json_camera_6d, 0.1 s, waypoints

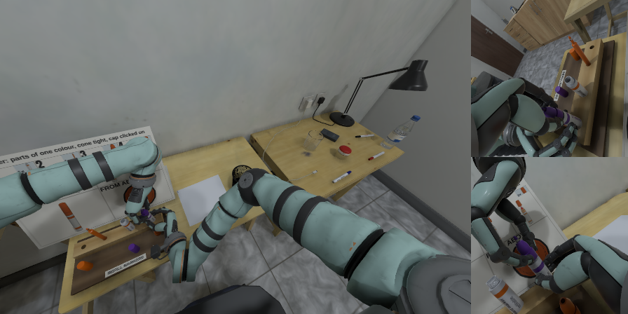R -282 201 526, -96 -6 28, 23 -71 66, 14, tips 13 24 104, 17 50 106, 4 51 105. L -285 175 492, -6 64 76, 17 -75 64, 14, tips 13 -25 105, 18 -52 105, 4 -51 105. Base. Camera 613, 7 -67 -74
{"right": {"position": [-0.282, 0.201, 0.526], "rotation": [-0.160, -0.700, -0.696, 0.233, -0.712, 0.663], "gripper": 0.014, "thumb": [0.013, 0.024, 0.104], "index": [0.017, 0.050, 0.106], "middle": [0.004, 0.051, 0.105]}, "left": {"position": [-0.285, 0.175, 0.492], "rotation": [-0.983, -0.171, 0.069, 0.175, -0.745, 0.643], "gripper": 0.014, "thumb": [0.013, -0.025, 0.105], "index": [0.018, -0.052, 0.105], "middle": [0.004, -0.051, 0.105]}, "base": [0.000, 0.000, 0.000]}

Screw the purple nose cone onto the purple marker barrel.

{"right": {"position": [-0.283, 0.201, 0.527], "rotation": [-0.165, -0.702, -0.693, 0.232, -0.711, 0.664], "gripper": 0.000, "thumb": [0.016, 0.043, 0.098], "index": [0.017, 0.036, 0.100], "middle": [0.004, 0.046, 0.103]}, "left": {"position": [-0.284, 0.174, 0.492], "rotation": [-0.987, -0.154, 0.054, 0.152, -0.749, 0.645], "gripper": 0.014, "thumb": [0.013, -0.025, 0.104], "index": [0.018, -0.053, 0.105], "middle": [0.004, -0.052, 0.105]}, "base": [0.000, 0.000, 0.000]}
